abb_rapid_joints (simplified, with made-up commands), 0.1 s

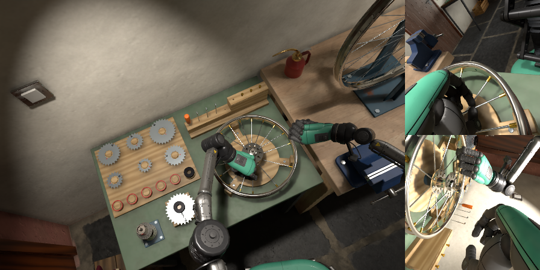R joints 83 38 -91 75 -42 27 49, 659 -47 210, 82 30 -50, -34 94 0, 6, tips 17 32 107, 18 62 108, 6 43 74, -10 40 66, -22 39 60. L joints 85 19 -110 34 -35 88 69, 536 149 82, -9 -6 -99, 46 88 -9, 0, tips 17 -37 106, 19 -53 108, 7 -44 65, -10 -42 57, -22 -42 52. Torso joints 330. Base. Camera 245 219 1181, 40 6 -91, -12 -99 -11
T_ROB_R: MoveAbsJ [83.1,37.9,-90.9,75.4,-42.3,26.5,49.3], v10, fine, tool0;
T_ROB_R: g_MoveTo 5.7;
T_ROB_R: Set_thumb [17.4,32.1,106.6];
T_ROB_R: Set_index [18.0,62.3,107.7];
T_ROB_R: Set_middle [6.2,43.3,73.7];
T_ROB_R: Set_ring [-9.9,40.2,66.2];
T_ROB_R: Set_little [-21.5,39.1,59.5];
T_ROB_L: MoveAbsJ [84.6,18.9,-109.6,33.5,-35.5,88.0,69.2], v10, fine, tool0;
T_ROB_L: g_MoveTo 0.0;
T_ROB_L: Set_thumb [17.4,-37.4,106.4];
T_ROB_L: Set_index [19.2,-53.2,108.3];
T_ROB_L: Set_middle [6.8,-44.4,64.5];
T_ROB_L: Set_ring [-9.9,-42.4,56.9];
T_ROB_L: Set_little [-21.8,-41.5,51.9];
Set_torso [330.5];
Set_base [0.0,0.0,0.0];

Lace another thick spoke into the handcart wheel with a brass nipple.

T_ROB_R: g_MoveTo 6.1;
T_ROB_R: Set_thumb [17.3,31.3,106.4];
T_ROB_R: Set_index [18.0,62.1,107.6];
T_ROB_R: Set_middle [6.1,43.7,73.2];
T_ROB_R: Set_little [-21.5,39.0,59.5];
T_ROB_L: MoveAbsJ [86.2,20.2,-109.4,35.9,-35.5,88.2,70.6], v100, fine, tool0;
T_ROB_L: g_MoveTo 6.0;
T_ROB_L: Set_thumb [17.3,-31.4,107.4];
T_ROB_L: Set_index [18.2,-62.2,108.3];
T_ROB_L: Set_middle [6.8,-44.4,70.5];
T_ROB_L: Set_ring [-9.9,-41.4,60.9];
T_ROB_L: Set_little [-20.8,-39.5,56.9];
Set_base [0.1,0.0,0.0];
